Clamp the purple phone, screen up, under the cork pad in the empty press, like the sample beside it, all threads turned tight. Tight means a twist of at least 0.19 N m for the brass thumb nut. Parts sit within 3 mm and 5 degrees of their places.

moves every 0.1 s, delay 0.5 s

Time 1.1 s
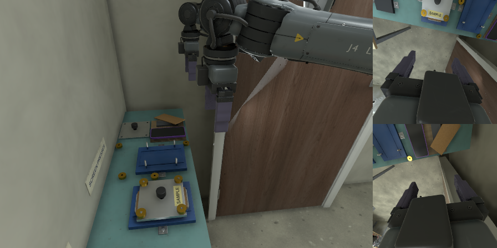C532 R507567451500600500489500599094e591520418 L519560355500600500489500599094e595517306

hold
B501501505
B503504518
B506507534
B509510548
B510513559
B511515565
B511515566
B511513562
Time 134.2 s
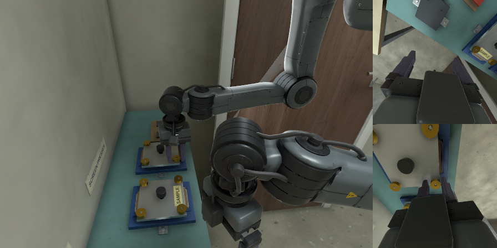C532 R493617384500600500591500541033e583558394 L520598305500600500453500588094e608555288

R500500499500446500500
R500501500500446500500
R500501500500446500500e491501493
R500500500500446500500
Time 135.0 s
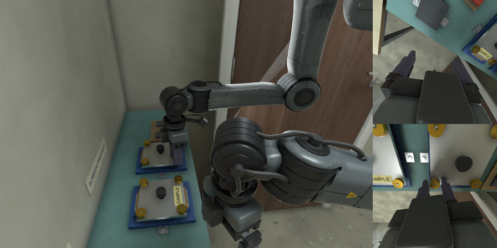C532 R493617384500600500450500587033e581558389 L520598305500600500453500588094e608555288

R500500499500446500500
R500500500500447500500e493500497
R500501500500446500500e498500499
R501501500500446500500e499500500
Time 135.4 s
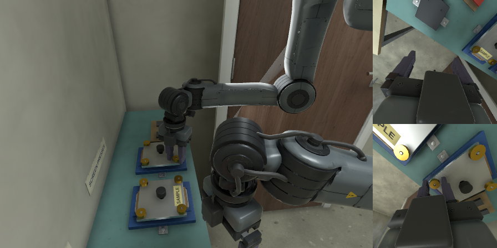C532 R493617384500600500402500521033e577558386 L520598305500600500453500588094e608555288

R500500500500450500500e500500500
R500499500500469500500
R500500500500489500500
hold
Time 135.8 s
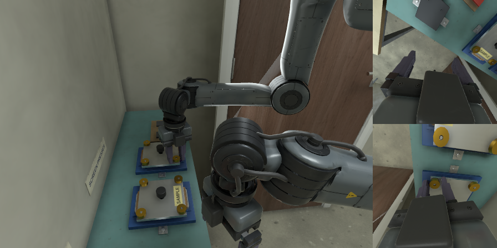C532 R493618384500600500419500442033e574558385 L520598305500600500453500588094e608555288

R500500500501500500467
hold
hold
hold
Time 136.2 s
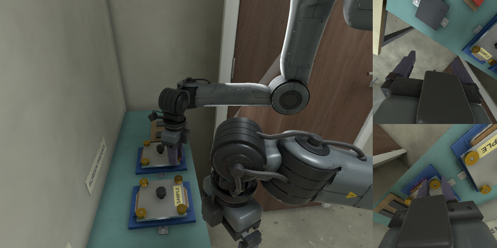C532 R494618384500600500465500406033e573558385 L520598305500600500453500588094e608555288

hold
hold
R500500500500504500500
R500500500500523500500
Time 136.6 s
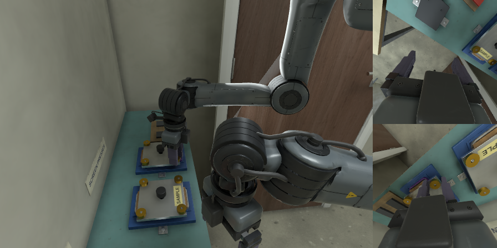C532 R494618383500600500465500406033e573558386 L520598305500600500453500588094e608555288

R500500500500544500500
R500500500500553500500
R500500500500555500500
R500500500500555500500
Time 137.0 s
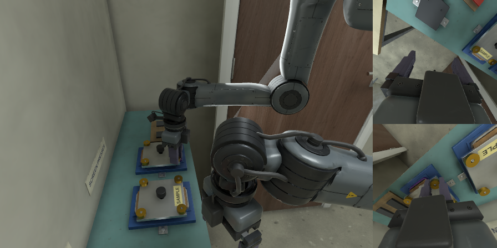C532 R494618383500600500465500407023e574558386 L520598305500600500453500588094e608555288

R500500500500554500500
R500500500500553500500
R500500500500554500500
R500500500500554500500
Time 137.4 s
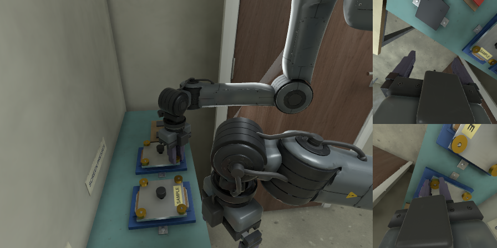C532 R494618383500600500415500448023e578558387 L520598305500600500453500588094e608555288

R500500500500554500500
R500500501500554500500
R500500501500554500500
R500500501500554500500
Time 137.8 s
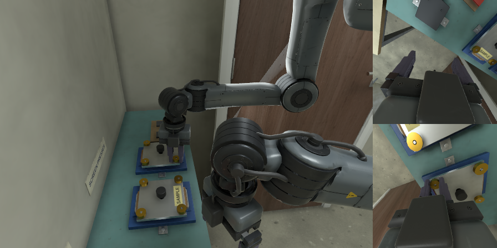C532 R494618383500600500404500528023e582558389 L520598305500600500453500588094e608555288

R500500500500554500500
R500500500501554500500
R500500501501554500500
R500500501500554500500
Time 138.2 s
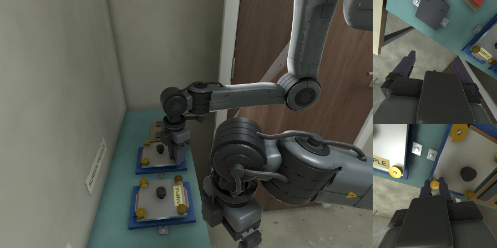C532 R494618383500600500457500590023e583558391 L520598305500600500453500588094e608555288

R500500501500554500500
R500500501500554500500
R500500501500554500500
R500500501500554500500
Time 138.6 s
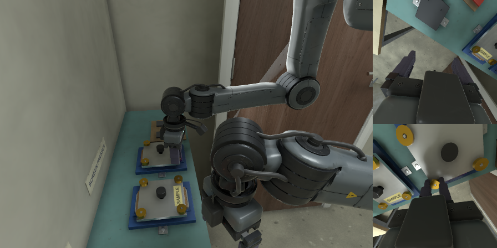C532 R494618383500600500538500593023e583558394 L520598305500600500453500588094e608555288

R500500501500554500500
R500500501500555500500
R500500501500554500500
R500500501500554500500
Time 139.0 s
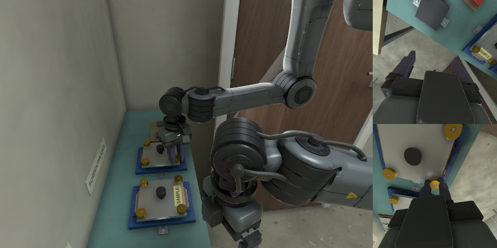C532 R494618383500600500594500534023e580558395 L520598305500600500453500588094e608555288

R500500501500554500500
R500500501500554500500e495500501
R500500501500554500500e501500500
R500500501500554500500e499500500
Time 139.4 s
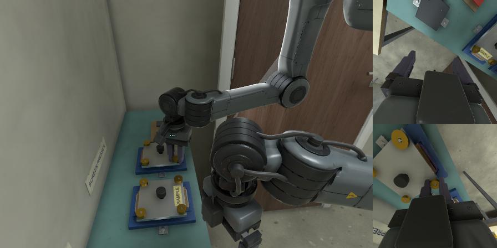C532 R494618383500600500588500453023e576558397 L520598305500600500453500588094e608555288

R500500501500550500510e498500500
R500500501500531500500
R500500501500511500500
hold
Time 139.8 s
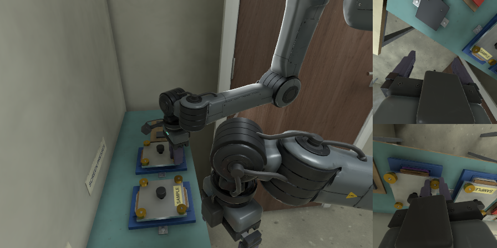C532 R494618383500600500524500403023e573558397 L520598305500600500453500588094e608555288

hold
hold
hold
hold
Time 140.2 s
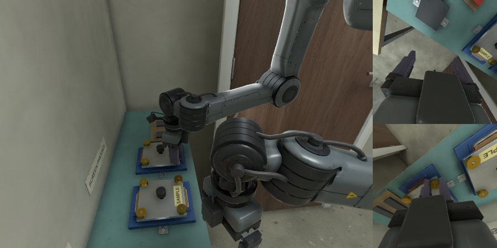C532 R494618383500600500466500406024e572558397 L520598305500600500453500588094e608555288

R500500499500476500500
R500500499500453500500
R500500500500446500500
R500500501500446500500
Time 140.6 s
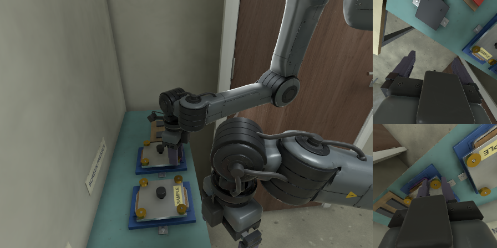C532 R494618384500600500466500406033e572558397 L520598305500600500453500588094e608555288

R500500500500446500500
R500500500500446500500
R500500500500446500500
R500499500499447500500
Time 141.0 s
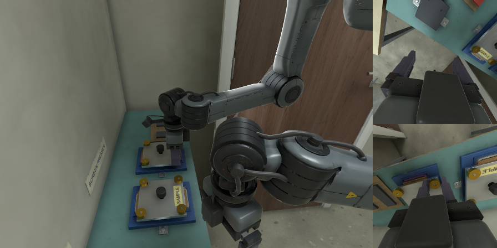C532 R494618384500600500521500402033e575558397 L520598305500600500453500588094e608555288

R500500500499447500500
R500500500500446500500
R500500500500446500500
R500500500500446500500
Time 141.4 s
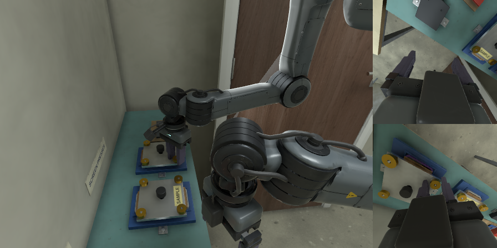C532 R493618384500600501587500451033e580558396 L520598305500600500453500588094e608555288

R500500500500446500500
R500500500500446500500
R500500500499446500500
R500500500499446500500
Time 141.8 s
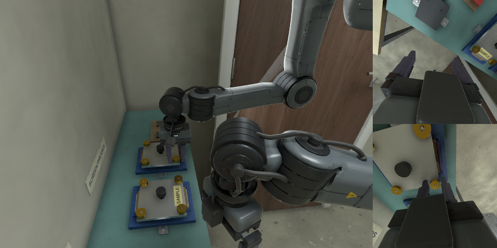C532 R493618384500600500595500531033e583558394 L520598305500600500453500588094e608555288

R500500500500446500500
R500500500500446500500
R500500500500446500500
R500500499500446500500
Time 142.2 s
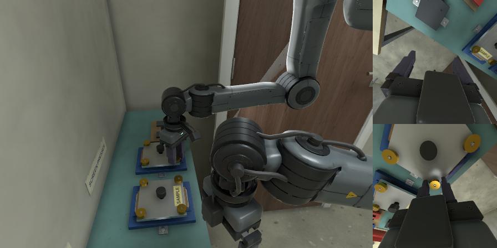C532 R494618384500600500541500591033e584558392 L520598305500600500453500588094e608555288

R500500500500446500500e489501494
R500500500500446500500
R499500500500446500500
R500500500500446500500
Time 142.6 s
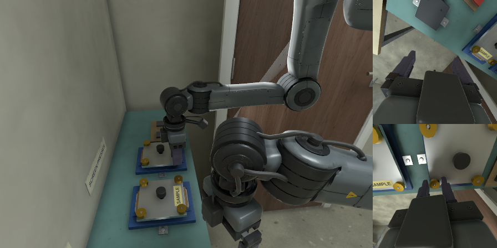C532 R494618384500600500459500591033e582558390 L520598305500600500453500588094e608555288

R500500500500446500500
R500500500500450500500
R500500500500470500500
R500500500500490499500
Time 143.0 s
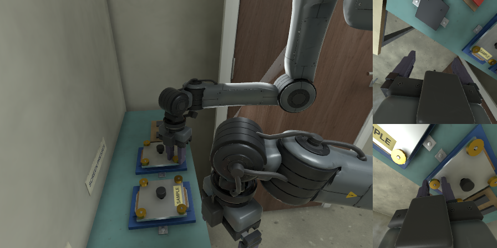C532 R493618384500600500405500531033e578558388 L520598305500600500453500588094e608555288

hold
R500500499500500500467
hold
hold
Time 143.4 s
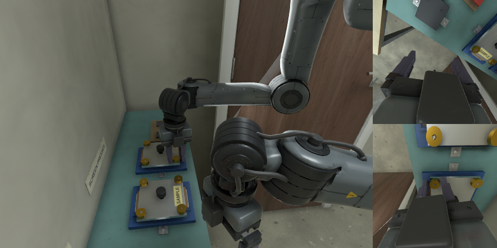C532 R493618384500600500407500464033e574558386 L520598305500600500453500588094e608555288

hold
hold
hold
R500500500500504500500
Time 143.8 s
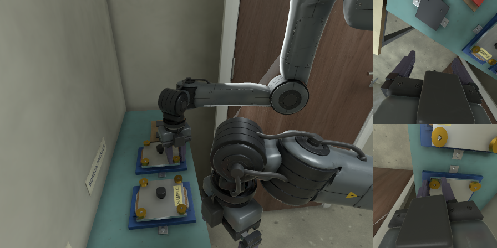C532 R494618384500600500407500463033e573558385 L520598305500600500453500588094e608555288

R500500500500524500500
R500500500500544500500
R500500500500552500500
R500500500500554500500
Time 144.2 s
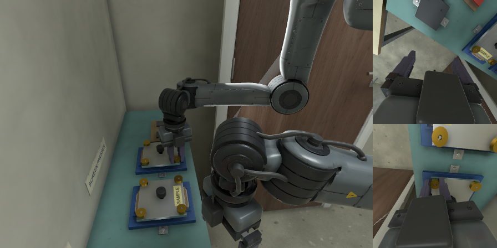C532 R494618384500600500407500463023e573558386 L520598305500600500453500588094e608555288

R500500500500555500500
R500500500500555500500
R499500500500554500500
R499500500500554500500
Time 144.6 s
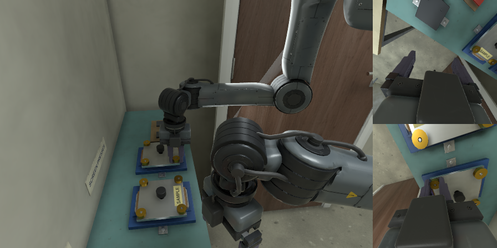C532 R494618384500600500402500518023e577558387 L520598305500600500453500588094e608555288

R499500500500554500500
R499500500500554500500
R499500500500554500500
R499500501500554500500
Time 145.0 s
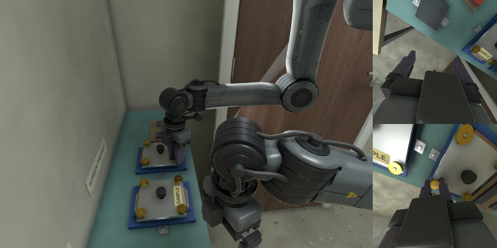C532 R494618383500600500448500585023e582558389 L520598305500600500453500588094e608555288

R499500501500554500500
R499500501500554500500
R499500501500554500500
R499500501500554500500
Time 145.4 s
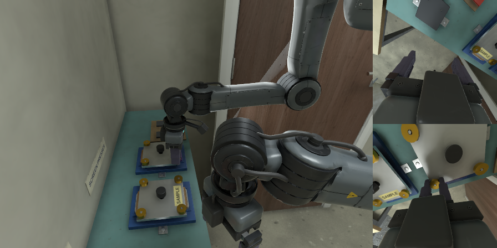C532 R494618383500600500528500596023e583558392 L520598305500600500453500588094e608555288

R499500501500554500500
R499500501500554500500
R500500501500554500500
R500500501500554500500
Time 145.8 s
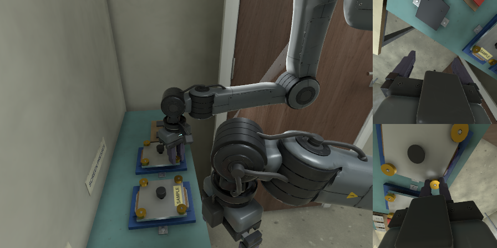C532 R494618383500600500590500544023e583558394 L520598305500600500453500588094e608555288

R500500501500555500500e494501502
R500500501500554500500
R500500501500554500500
R500500501500554500500
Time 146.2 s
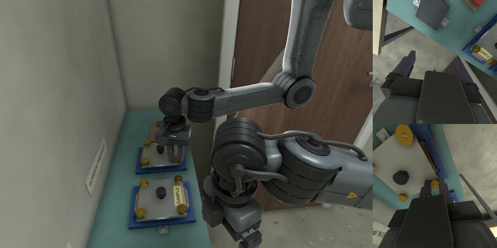C532 R494618383500600500593500463023e580558395 L520598305500600500453500588094e608555288

R500500501500554500500
R500500501500550500510
R500500501501531500500
hold
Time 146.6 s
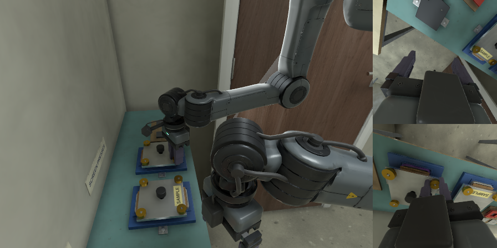C532 R494618383500600500534500406023e577558396 L520598305500600500453500588094e608555288

R500500500500501500500
hold
R500500500
hold
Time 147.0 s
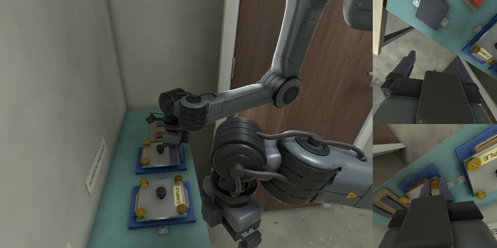C532 R494618383500600500467500405023e572558397 L520598305500600500453500588094e608555288

hold
R500500500500477500500
R500500500500454500500
R501500500500446500500
R500500500500445500500
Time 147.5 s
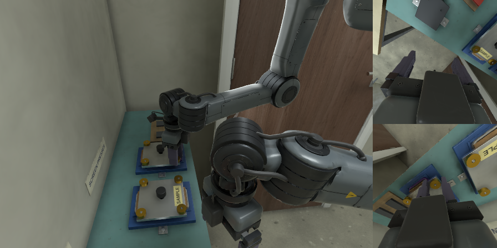C532 R493618384500600500466500406033e571558397 L520598305500600500453500588094e608555288

R500500500500446500500
R500499500500446500500
R500500500500446500500
R500500500499446500500
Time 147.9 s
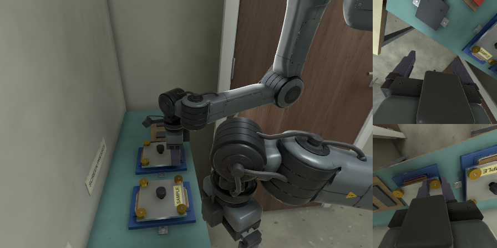C532 R494618384500600500521500402033e575558397 L520598305500600500453500588094e608555288

R500500500499446500500
R500500500500446500500
R500500500500446500500
R500500500500447500500
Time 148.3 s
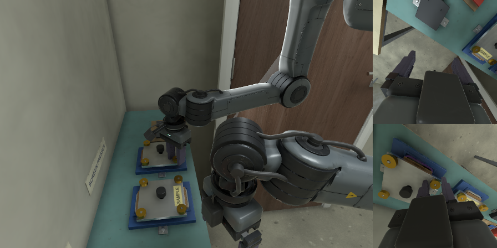C532 R493618384500600501587500451033e579558396 L520598305500600500453500588094e608555288

R500500500499447500500
R500500500499446500500
R499500499500446500500
R499500500500446500500
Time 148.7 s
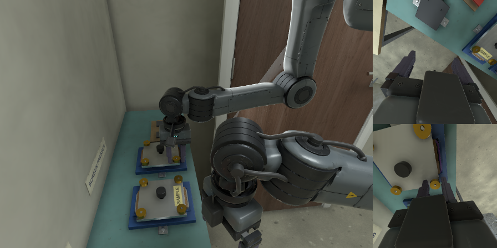C532 R494618384500600500595499532033e582558394 L520598305500600500453500588094e608555288

R500500501500446500500
R501500500500446500500
R501500499500446500500
R500500499500446500500e491500492
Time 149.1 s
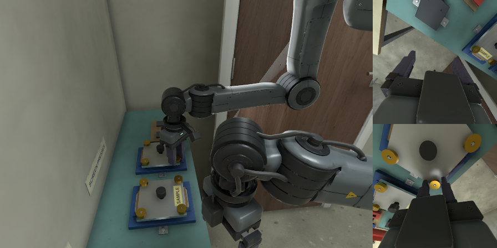C532 R493618383500600500541500591033e583558392 L520598305500600500453500588094e608555288

R499500500500446500500
R499500501500446500500
R500500500500446499500
R501500500500446499500
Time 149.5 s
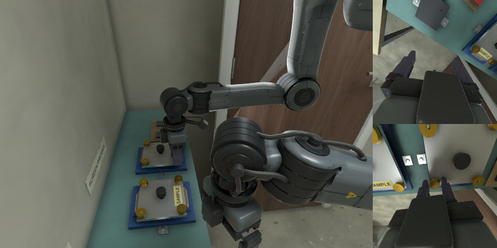C532 R494618384500600500459500591033e583558390 L520598305500600500453500588094e608555288

R500500500500446500500
R500500500500450500500
R500500500500469500500
hold
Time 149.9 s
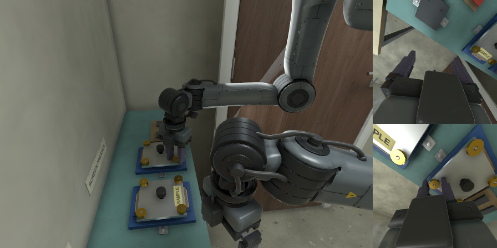C532 R494618384500600500405500531033e578558388 L520598305500600500453500588094e608555288

hold
R500500500500500500467
hold
hold
